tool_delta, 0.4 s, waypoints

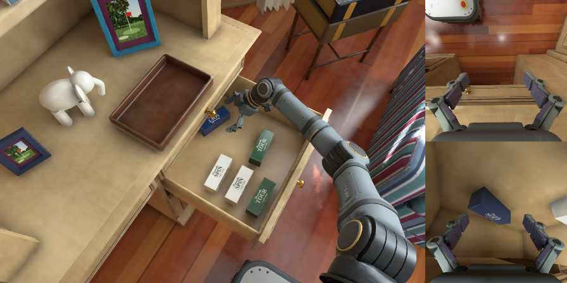R 43 962 580, -57 82 4, 3 7 -100, 106. L -298 676 -242, 0 100 0, -52 0 -85, 106. Camera 1029, -1 90 44, 100 1 0

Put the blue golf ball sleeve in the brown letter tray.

R490485509504496498500 L500500500500500500500
